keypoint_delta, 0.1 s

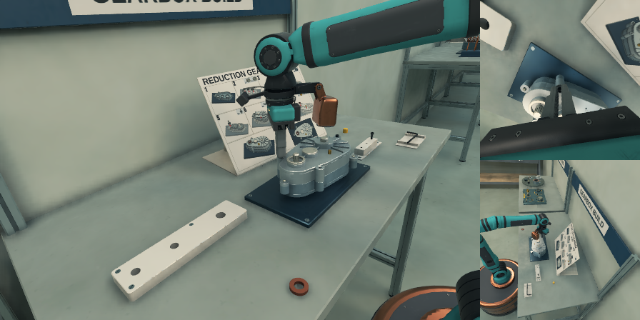R 78 280 632, 0 100 0, -2 0 100, 8. Camera 382, -4 42 91, 100 8 0

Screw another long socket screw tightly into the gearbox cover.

R501499500498500483497500515
